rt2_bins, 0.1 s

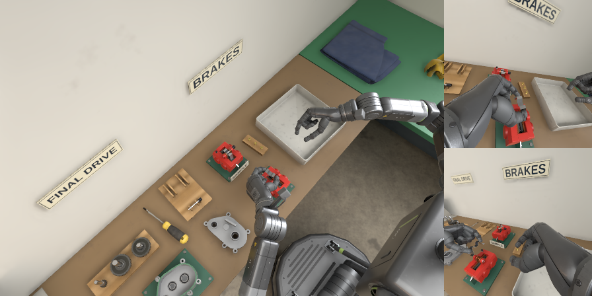R 474 -148 995, 6 70 -71, 98 9 18, 11, tips 15 28 124, 15 65 125, 6 44 75, -10 40 66, -22 39 60. L 471 25 955, 6 -82 -56, -100 -8 1, 21, tips 15 -22 124, 15 -72 125, 7 -44 65, -10 -42 58, -21 -40 53. Base. Camera 310 411 1904, 32 -33 -89, -73 -69 -1

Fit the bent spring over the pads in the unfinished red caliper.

0 128 128 128 128 128 128 225 128 128 128 128 128 128 128 128 128 128 128 128 128 128 128 125 123 123 128 127 124 240 128 128 128 128 128 128 128 128 128 128 128 128 128 128 128 128 128 128
